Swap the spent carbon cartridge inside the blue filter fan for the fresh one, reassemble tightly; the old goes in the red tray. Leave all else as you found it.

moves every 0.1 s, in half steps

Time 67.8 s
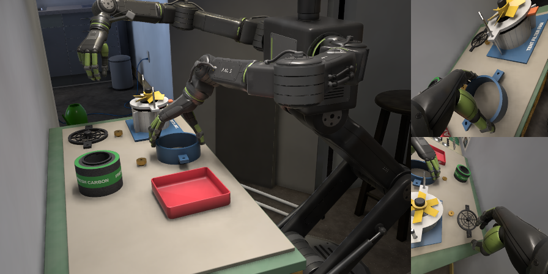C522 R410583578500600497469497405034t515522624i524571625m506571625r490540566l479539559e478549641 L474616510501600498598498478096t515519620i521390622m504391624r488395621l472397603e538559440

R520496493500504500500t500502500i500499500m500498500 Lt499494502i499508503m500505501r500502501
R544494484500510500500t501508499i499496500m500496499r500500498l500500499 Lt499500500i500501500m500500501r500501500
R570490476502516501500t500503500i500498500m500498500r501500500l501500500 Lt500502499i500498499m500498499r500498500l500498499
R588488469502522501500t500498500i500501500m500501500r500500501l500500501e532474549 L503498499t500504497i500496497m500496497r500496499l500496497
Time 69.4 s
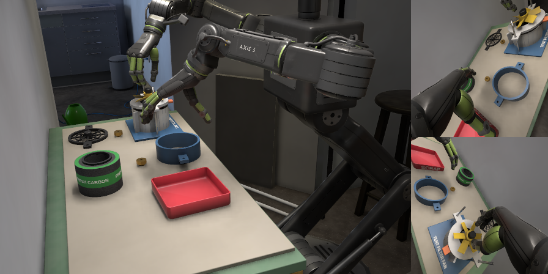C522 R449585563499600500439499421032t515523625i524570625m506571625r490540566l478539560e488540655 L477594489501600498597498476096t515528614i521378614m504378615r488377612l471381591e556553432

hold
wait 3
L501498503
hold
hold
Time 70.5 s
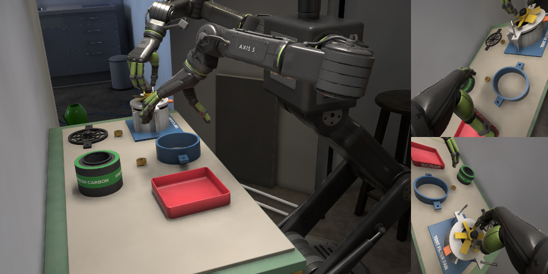C522 R449589563499600500439499421027t515526625i524568625m506568625r490540566l478539560e488541655 L477594489501600498597498476096t515528614i521378614m504378615r488377612l471381591e556553432

R502526501t500506500i500495500m500495500
R502514501t500505500i500495500m500495500
Rt500504500i500495500m500495500
Rt500499500i500495500m500495500
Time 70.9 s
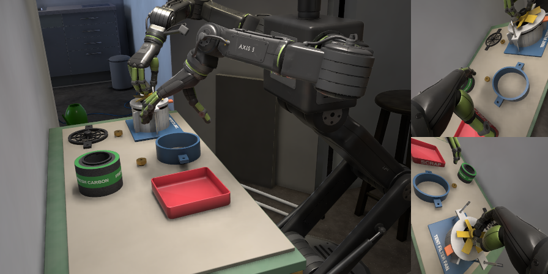C522 R449592563499600500439499421017t515530625i524561625m506563626r490540566l478539560e487542655 L477594489501600498597498476096t515528614i521378614m504378615r488377612l471381591e556553432

Ri500495500m500499500
Ri500495500m500500499
Rt500502499i500499499m500498499
Rt501512497i499496498m500494498r500500499l501500499 L502498501
R503498502t502520494i498491497m499490497r500500497l501500497
R503494502t502525491i498488495m499487494
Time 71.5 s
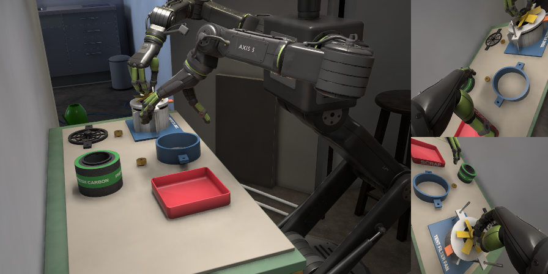C522 R449592563499600500439499421013t515532624i524558625m506562626r490540564l479539558e487542655 L477594489501600498597498476096t515528614i521378614m504378615r488377612l471381591e556553432

R502490501i498488496m499486494r500500497l501500497
Rr500500497l501501497
Rt502523492
R502490501m499486493r500500497l500500498
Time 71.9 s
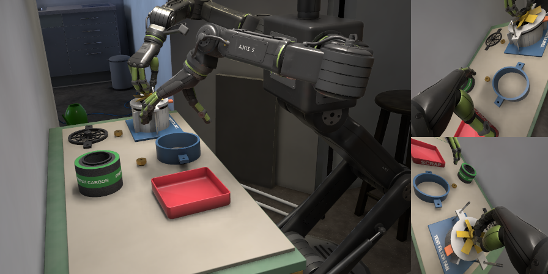C522 R449592563499600500439499421013t515532624i524558625m506562626r490540561l479540555e487542655 L477595489501600498597498476096t515528614i521378614m504378615r488377612l471381591e556553432

Rl500500498
Rr500501497l500500498
R502494501
R502498501m500486493r500501498l500501499
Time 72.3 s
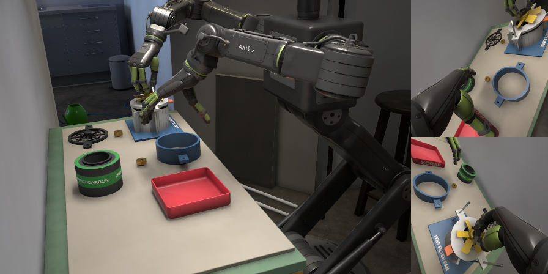C522 R449592563499600500439499421012t515532624i524558625m505561626r490541558l479540552e487542656 L477594489501600498597498476096t515528614i521378614m504378615r488377612l471381591e556553432

hold
hold
Rr500501499l500501499 Lt505497502i500499500
Lt533476507i502493496m500495500r499498499
Lt558446499i503488491m500486497r498492496l498499499
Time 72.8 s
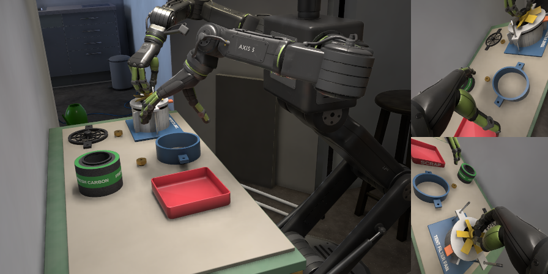C522 R449592563499600500439499421012t515532624i524558625m505561626r490542556l478541551e487542656 L477594489501600498597498476096t538514620i522374611m504374615r487376611l471381591e556553432

Rm500486493r499501499 Lt557419480i504487491m501478493r497486492l494498498
Lt525408461i504487490m501476487r496485491l491497496
Lt488421459i503490491r497487490l492497496
Lt473453477i501495494
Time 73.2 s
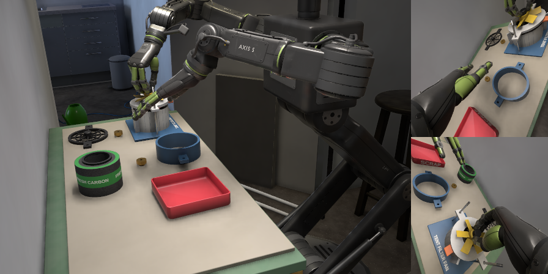C522 R449592563499600500439499421012t515532624i525558625m506561626r490542556l478541551e487542656 L477594489501600498597498476040t575407575i527358599m504348603r483357600l462378587e556553432

Lt482484495i499502502m500499500
Lt491504508i493522518m499518514r500508507l499501501
Lt491520513i490551527m499572521r501545523l502522515
Lt482533512i493576519m501601488r505589505l510563513
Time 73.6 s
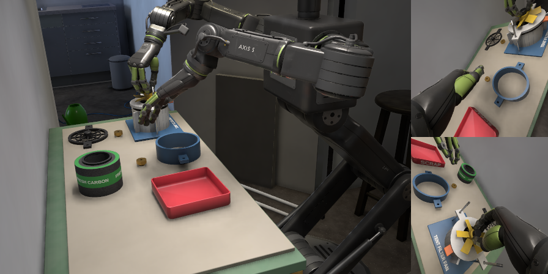C522 R449592563499600500439499421012t515532624i525558625m506561626r489542556l478541551e487542656 L477595489501600498597498476000t555412586i517399625m503400625r484388617l462393598e556553432

Lt470542501i498562506m503579458r507587464l515578483
Lt472536493i500533498m502534458r505551449l512553460
Lt480521494i500509498l508518464
Lt492509497i500507498m500502493r500502490l503502484
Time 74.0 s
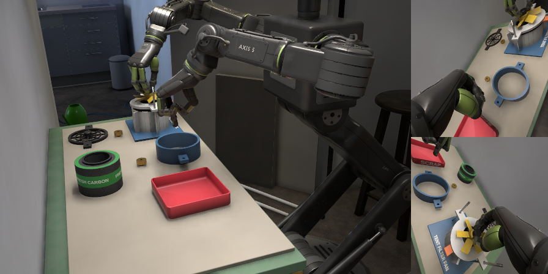C522 R449592563499600500439499421012t515532624i525558625m506561626r489542556l478541551e487542656 L477594489501600498597498476000t524453583i517447626m506457579r490460570l477461563e556553432

Lt496502497i500504499m500500495r500500495l501500495
L503498511501500503500t498502498i501504499l501500498
Rt501523492m500485493r500501500 L502496529503500511500
L501494554505500519500t499501499e492498502
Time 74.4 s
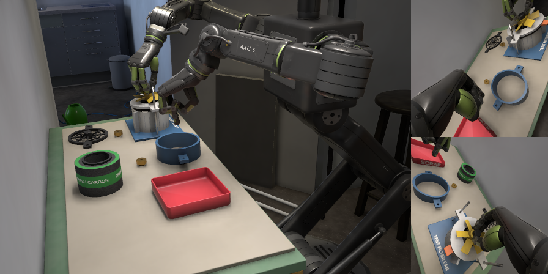C522 R449592563499600500439499421013t515532624i525558625m506561626r490543556l478541551e487542656 L476594493496600499597504476000t522455581i517451625m506456574r490460566l478461560e555553433

L502494575507500527500e478500510
L500494591507500535500e468504511
L499496597508500537500
L500496598509500536500
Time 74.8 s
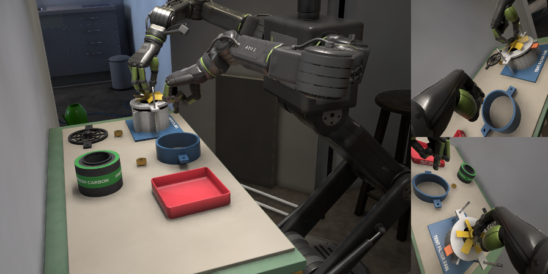C522 R449592563498600500439499421013t515532624i525558625m506561626r490543556l478541551e487542656 L475593512471596504593529477000t521456580i518452625m506456574r490460566l478461560e548554435

L500494598511500537500
L500494598510500538500
L499494597510500538500e415540557
L498496598510500538500e411544573
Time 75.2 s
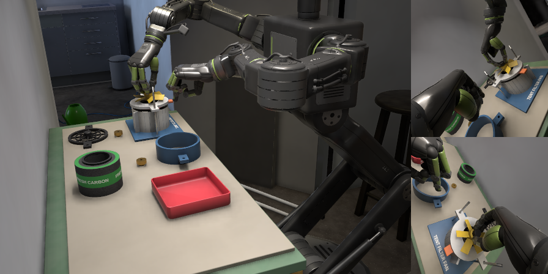C522 R449592563498600500439499421013t515532625i525558625m506561626r490543556l478541551e487542655 L473592534446584511581555480000t521456580i518452625m506456574r490460566l478461560e531561445

Re498502499 L496496597510500538500e413552584
L497496596510500538500e424558592
L498496594508498537500e432554599
L500496583508498533500e447542590
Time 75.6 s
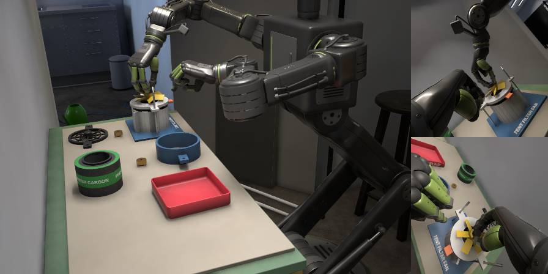C522 R449592563499600500439499421013t515532624i525558625m506562626r490543556l478541551e487542655 L471591554426566515564575485000t521456580i518452625m506456574r490460566l478461560e515573464

L499496564508500526500
R503496499501500498500 L488504544504500516500
L469514526500500507500
L459520515
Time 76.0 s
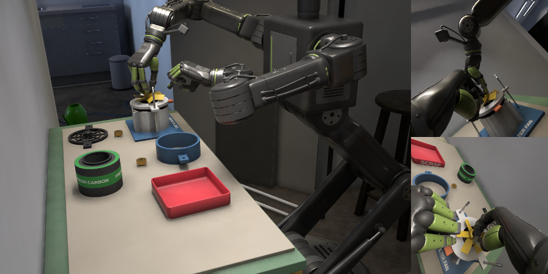C522 R449592563499600500439499421013t515532625i525558625m506562626r490543556l478541551e487542655 L466593563420558517556582487000t521456580i518452625m506456574r490460566l478461560e510578476

L462518510e497502505
L473512507e497500505
L489504503e499500502
hold
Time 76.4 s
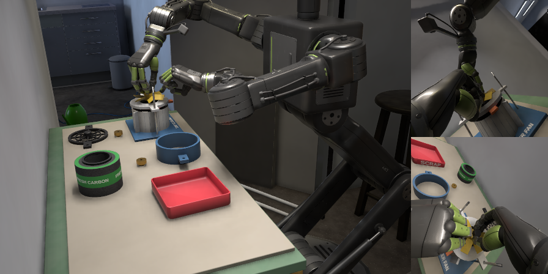C522 R449592563499600500439499421013t515532625i525558625m506562626r490543556l478541551e487542655 L461596565420558517556582486000t521456580i518452625m506456574r490460566l478461560e509579477

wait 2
Rm499484492
hold
L502496497
hold
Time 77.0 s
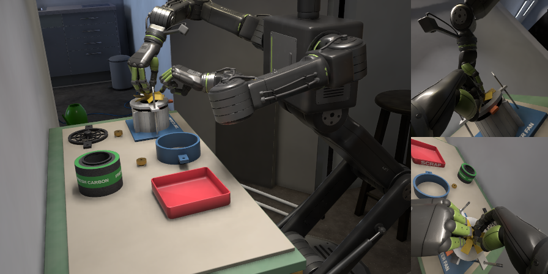C522 R449592563499600500439499421012t515532624i525558625m505561626r490543556l478541551e487542655 L461596564420558517556582487000t521456580i518452625m506456574r490460566l478461560e509579477

hold
hold
L505508499
L507520500502502501500
L505522499
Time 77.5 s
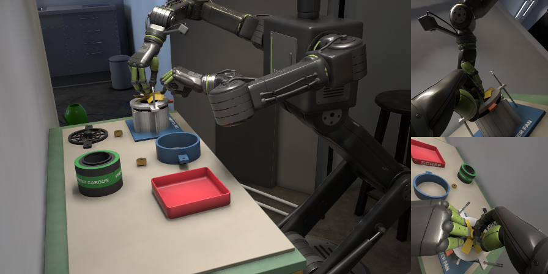C522 R449592563499600499439499421012t514532624i525558625m505561626r490543556l478541551e487542655 L462598565420557518556582487000t521456580i518452625m506456574r490460566l478461560e510580477

L503518499
L503514499
L504512500e500504504
L504512500e500504504
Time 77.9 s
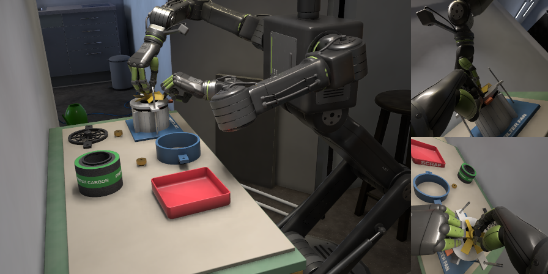C522 R449592563499600499439499421012t514532624i524557625m505561626r490543556l478541551e487542655 L462601565420557518556582487000t521456580i517451625m506456574r490460566l478461560e510583477

L503512499e501506503
Rm500483491 L501510498i500503499e502504501
hold
L498508499i500505498
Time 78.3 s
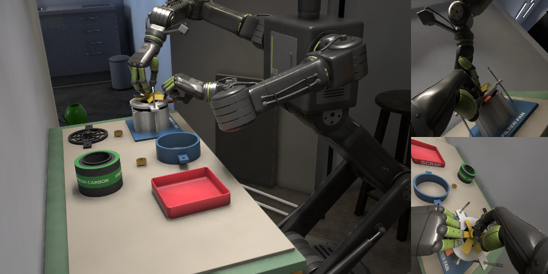C522 R449592563499600500439499421012t514532624i525558625m505561626r490543556l478541551e487542655 L462602565420556518555583487000t521456580i517448626m506456574r490460566l478461560e510583477

Li501506498
Rt502526490i497488495m500482490 Li501505498
Rt503528488i496486494m500481489
Rt503529488 Li501506498
R503490499 Li501507498
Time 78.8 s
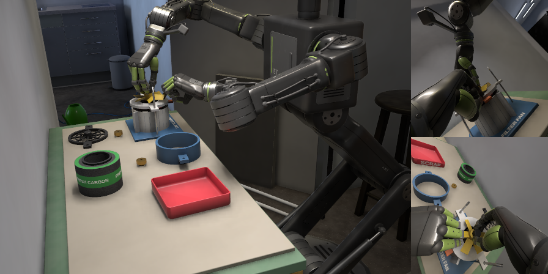C522 R449592563499600499439499421013t515532624i524558625m508562626r490543556l478541551e487542655 L462602565420556518555583487000t521456580i517448626m506456574r490460566l478461560e510583477

R502484501 Li501508498
R502484501
R502486501m497483491 Li501510497
hold
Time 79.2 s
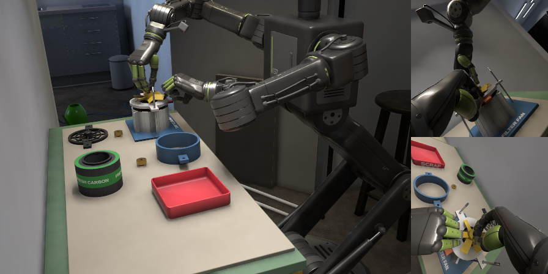C522 R449590563499600500439499421011t514532624i523557625m509560624r490543556l478541551e487541655 L462602565419556518555583487000t521456580i517449625m506456574r490460566l478461560e510583477

R501498498 Li502510496
Li502511496
Li502510496
R503492499t504525490i499490496m496486493
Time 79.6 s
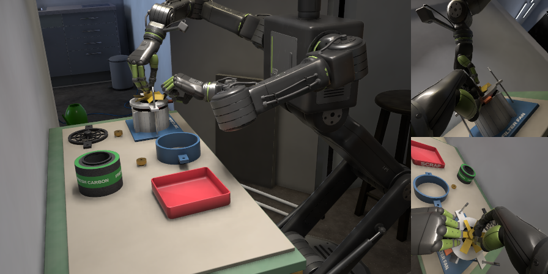C522 R449590563499600500439499421011t514532624i523557625m509560624r490543556l478541551e487541655 L462602565419556518555583487000t521456580i517450625m506456574r490460566l478461560e510583477

R503482499t504522492i499492497m496488494 Li502511496
R501474498t503519493
R501472498t502517494i498492497
R501480498t501510497i499494498m500493497 Li501512495
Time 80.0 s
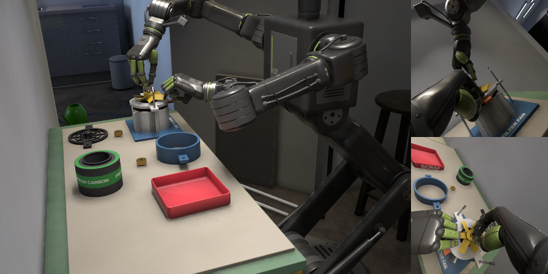C522 R449586563499600500439499421011t515532624i523558625m505559624r490543556l478541551e488540655 L462602565419556518555583487000t521456580i518450625m506456574r490460566l478461560e510583477

R503490499i499495498m501494498 Li501512495
Li502512495
Rt500511497i499496499 Li502513495
Rm499494498
